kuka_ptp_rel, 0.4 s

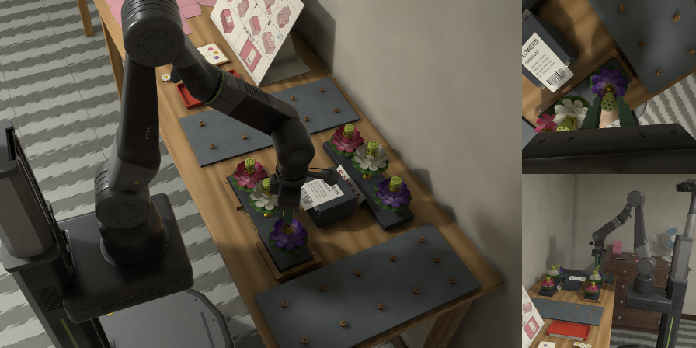R joints 8 23 108 0 49 -161, 410 -118 966, 0 0 -100, -45 -89 0, 25. Torso joints 466. Base. Camera 65 -868 2060, 23 61 -76, 94 -34 0

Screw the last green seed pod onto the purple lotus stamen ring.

PTP_REL {A1 0.27, A2 0.16, A3 -0.06, A4 0.00, A5 -0.10, A6 -0.27}
GRIP(13.4)
